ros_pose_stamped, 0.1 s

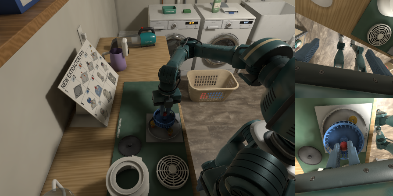R 412 -250 120, 1 0 -100, -100 8 -1, 17. L 449 172 261, 0 0 -100, 0 -100 0, 110. Base. Camera 605 225 709, -17 -69 -70, -97 25 -2
right_pose: {position: {x: 0.4120, y: -0.2504, z: 0.1202}, orientation: {x: -0.677, y: 0.736, z: -0.004, w: 0.004}}
right_gripper: {position: 0.0171}
left_pose: {position: {x: 0.4491, y: 0.1719, z: 0.2613}, orientation: {x: 1.000, y: 0.001, z: 0.000, w: 0.000}}
left_gripper: {position: 0.1100}
base: {forward: 0.0000, left: 0.0000, turn_left: 0.000}

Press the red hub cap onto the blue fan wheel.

right_pose: {position: {x: 0.4121, y: -0.2514, z: 0.1152}, orientation: {x: -0.677, y: 0.736, z: -0.004, w: 0.004}}
right_gripper: {position: 0.0094}
left_pose: {position: {x: 0.4491, y: 0.1718, z: 0.2613}, orientation: {x: 1.000, y: 0.001, z: 0.000, w: 0.000}}
base: {forward: -0.0001, left: 0.0000, turn_left: 0.000}
